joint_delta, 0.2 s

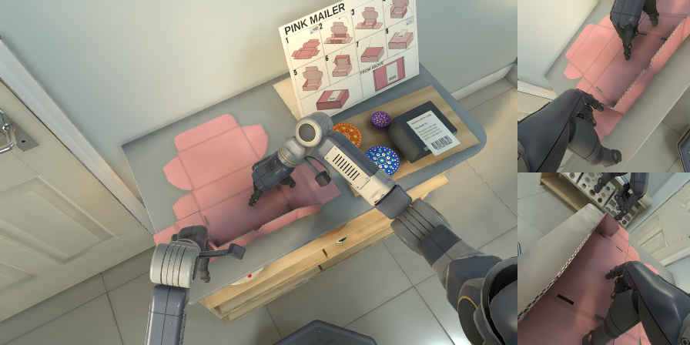R joints 22 45 -42 66 64 -86 -68, 529 -86 13, 1 1 -100, 5 100 1, 72, tips 15 -14 122, 15 103 124, 6 44 75, -10 40 66, -22 39 60. L joints 40 36 -63 110 30 -98 17, 439 130 68, -20 7 -98, -92 32 21, 51, tips 15 -1 124, 14 -90 126, 6 -44 74, -10 -40 66, -21 -39 60. Torso joints 551. Base. Camera 166 83 915, 43 -17 -89, -46 -88 -6

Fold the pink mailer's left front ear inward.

R496495496483496508488485t498506501i501488502m500500500r500500500l500500500 L442522495486494503557502t500501500i500497499m500500500r500500499l500500500 T499 B500500500
